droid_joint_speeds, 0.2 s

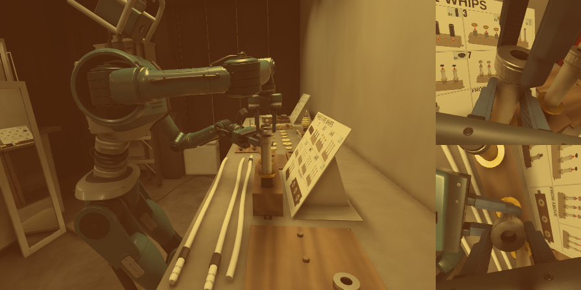R joints 90 14 -83 81 -91 96 -2, 492 -17 230, 0 0 -100, 93 -36 0, 45. L joints 20 24 -41 113 -146 33 -1, 493 -20 177, 64 -74 -22, -76 -65 -1, 31. Torso joints 415. Base. Camera 229 -871 388, 10 97 -23, 99 -12 -7

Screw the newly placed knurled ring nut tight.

[-0.02, 0.01, 0.03, -0.02, 0.01, 0.00, 1.97, 0.68, 0.00, 0.00, 0.00, 0.00, 0.00, 0.00, 0.00, 1.00, 0.000, 0.000, 0.000, 0.00]
